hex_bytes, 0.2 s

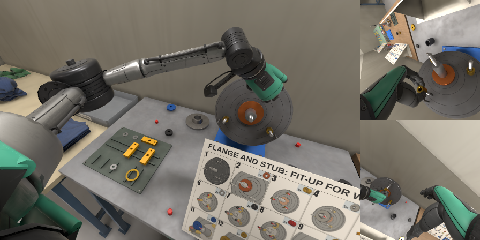R 335 -33 265, 0 100 0, 43 0 90, 96, tips 15 -12 123, 21 106 124, 4 106 125, -13 107 122, -28 104 102. L 244 246 427, 36 47 80, -68 -45 57, 12, tips 15 -33 124, 24 -58 125, 6 -62 125, -10 -43 56, -22 -41 51. Base. Head 26 39. Camera 561, -1 65 76, 100 1 0

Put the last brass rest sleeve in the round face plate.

8008008008008008000008008008008008008008008008008008008008008008007FC8058BD800800800FFF800800800800800800800800800800800800800800800800800800800800
